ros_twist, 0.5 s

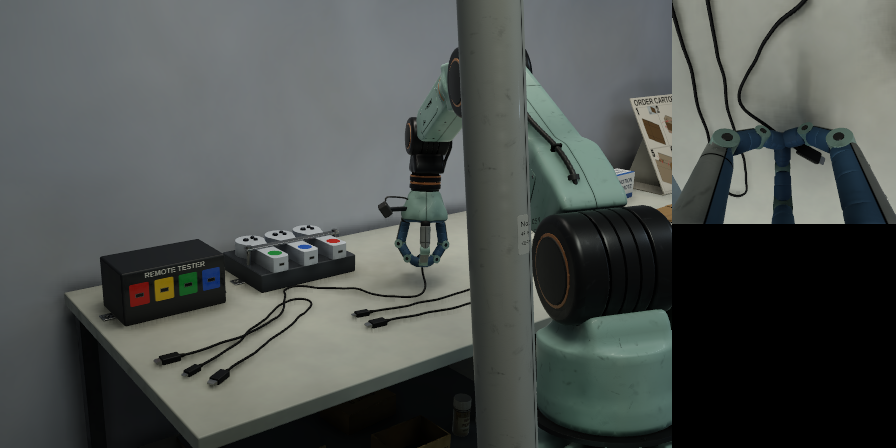R 538 -262 36, -11 9 -99, 79 -60 -14, 0, tips 0 -6 133, 7 2 134, -7 2 134. Base. Camera -467 661 525, 78 -56 -29, -58 -82 1

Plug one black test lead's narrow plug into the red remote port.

twist: {linear: {x: -0.028, y: -0.029, z: 0.002}, angular: {x: 0.00, y: 0.00, z: -0.98}}
gripper: {position: 0.032}
thumb: {thumb_x: 0.000, thumb_y: 0.000, thumb_z: 0.000}
index: {index_x: 0.000, index_y: 0.000, index_z: 0.000}
middle: {middle_x: 0.000, middle_y: 0.000, middle_z: 0.000}
cmd_vel: {linear: {x: 0.000, y: 0.000}, angular: {z: 0.000}}
